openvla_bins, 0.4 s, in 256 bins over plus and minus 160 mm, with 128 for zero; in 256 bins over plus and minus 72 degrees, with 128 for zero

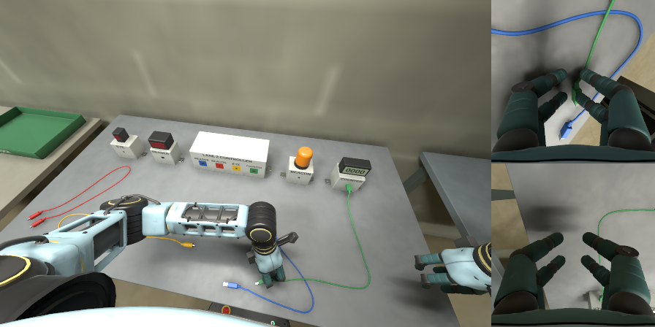R 428 260 430, 0 63 77, -98 -15 13, 24, tips 19 -20 131, 19 20 131, -19 19 131, -19 -19 131. L 67 310 538, 15 82 55, 34 48 -81, 16, tips 19 17 131, 19 -16 131, -19 -16 131, -19 11 128. Base. Head 12 50. Camera 637, 0 -64 -77

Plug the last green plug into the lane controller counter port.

128 128 128 128 128 128 55 128 128 128 128 128 128 128 128 128 128 128 128 132 136 124 141 124 131 40 128 128 128 128 128 128 128 128 128 128 130 129 128 128 128 128 128
